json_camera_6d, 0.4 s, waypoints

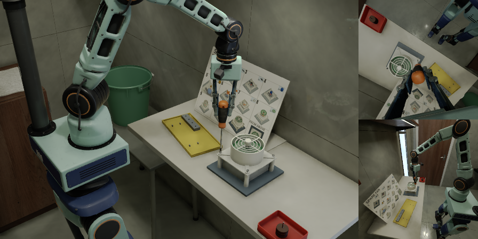R 147 -35 1352, 0 84 53, -100 -5 8, 31. Base. Camera 955, 0 -84 -54
{"arm": {"position": [0.147, -0.035, 1.352], "rotation": [-0.099, 0.532, -0.841, -0.995, -0.051, 0.085], "gripper": 0.031}, "base": [0.000, 0.000, 0.000]}

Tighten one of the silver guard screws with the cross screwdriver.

{"arm": {"position": [0.145, -0.035, 1.351], "rotation": [0.719, 0.370, -0.589, -0.695, 0.387, -0.606], "gripper": 0.000}, "base": [0.000, 0.000, 0.000]}
